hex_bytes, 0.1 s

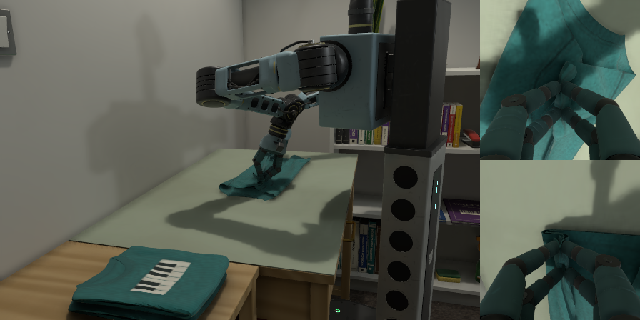R 113 384 1596, -39 91 17, 83 42 -35, 0, tips 18 -7 132, 19 9 132, -19 12 131, -19 -3 131. L 65 374 1264, -33 94 -5, -94 -33 -11, 0, tips 18 8 131, 19 -6 132, -19 -5 132, -19 9 132. Base. Camera 413, -1 25 97, 100 3 0

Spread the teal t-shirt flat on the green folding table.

800800800800800800FFF8008008008008008008008008008008008008008008007FC8017F5FFF800800800800800800800800800800800800800800800
